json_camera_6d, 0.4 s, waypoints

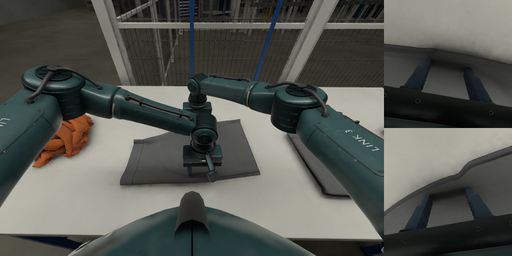R 20 -4 658, -1 70 71, 100 -1 2, 60. L 29 150 505, -1 71 71, -100 1 -2, 60. Base. Head 0 45. Camera 1290, 0 -71 -71
{"right": {"position": [0.020, -0.004, 0.658], "rotation": [-0.027, -0.710, 0.704, 1.000, -0.013, 0.025], "gripper": 0.060}, "left": {"position": [0.029, 0.150, 0.505], "rotation": [0.026, 0.706, -0.708, -1.000, 0.014, -0.024], "gripper": 0.060}, "base": [0.000, 0.000, 0.000], "head": [0.001, 0.785]}

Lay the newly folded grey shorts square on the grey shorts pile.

{"right": {"position": [0.020, 0.004, 0.667], "rotation": [-0.027, -0.711, 0.703, 1.000, -0.012, 0.026], "gripper": 0.059}, "left": {"position": [0.029, 0.158, 0.514], "rotation": [0.026, 0.707, -0.707, -1.000, 0.013, -0.023], "gripper": 0.060}, "base": [-0.001, 0.000, 0.000], "head": [0.001, 0.785]}
